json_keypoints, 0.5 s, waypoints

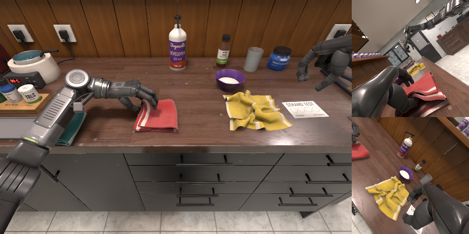R 505 -361 1092, 0 0 -100, 95 31 0, 33, tips 15 23 124, 23 71 125, 6 71 125, -10 41 66, -21 39 59. L 552 91 958, 0 -62 -78, 0 78 -62, 34, tips 15 -22 124, 24 -71 125, 6 -71 125, -10 -40 66, -21 -39 60. Base. Head 0 39. Camera 122 -1 1333, 72 0 -70, 0 -100 0
{"right": {"points": [505.2, -360.6, 1212.5, 479.9, -369.1, 1092.5, 530.1, -352.5, 1092.5], "thumb": [15.1, 22.9, 124.2], "index": [23.3, 70.7, 125.0], "middle": [6.2, 70.9, 125.4], "ring": [-9.6, 40.5, 65.9], "little": [-21.1, 39.0, 59.4]}, "left": {"points": [551.0, 165.5, 1051.4, 551.5, 111.7, 940.8, 551.7, 69.6, 974.4], "thumb": [15.0, -22.2, 124.3], "index": [23.7, -70.9, 125.1], "middle": [6.3, -71.3, 124.9], "ring": [-9.7, -40.4, 65.8], "little": [-21.2, -38.6, 59.9]}, "base": [0.0, 0.0, 0.000], "head": [-0.002, 0.681]}

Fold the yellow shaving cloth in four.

{"right": {"points": [505.1, -360.8, 1212.5, 479.7, -369.3, 1092.6, 530.1, -352.7, 1092.5], "thumb": [15.2, 22.7, 124.3], "index": [23.3, 70.7, 124.9], "middle": [6.2, 71.0, 125.3], "ring": [-9.7, 40.6, 65.2], "little": [-20.9, 39.1, 59.3]}, "left": {"points": [544.2, 152.4, 1062.3, 544.6, 122.3, 943.1, 544.7, 74.2, 967.4], "thumb": [15.0, -22.3, 124.3], "index": [24.0, -71.7, 125.1], "middle": [6.3, -71.3, 125.0], "little": [-21.0, -38.6, 60.0]}, "base": [0.1, 0.0, 0.000]}
